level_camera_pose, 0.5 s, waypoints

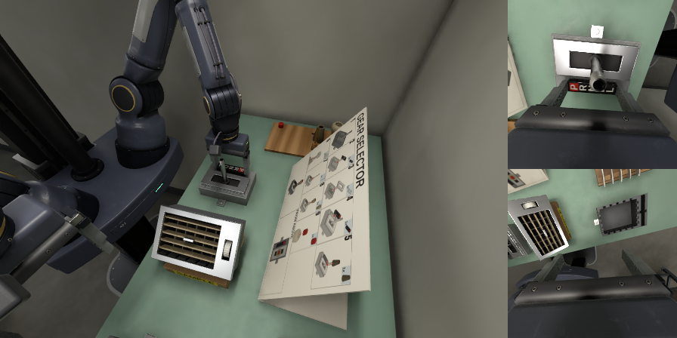R -243 308 79, 0 100 0, -45 0 -89, 110. L -82 527 474, 0 100 -3, -96 1 29, 89. Base. Camera 592, -2 75 66, 100 2 0
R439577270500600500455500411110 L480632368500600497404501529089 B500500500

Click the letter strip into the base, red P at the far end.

L480633369500600499404500529079
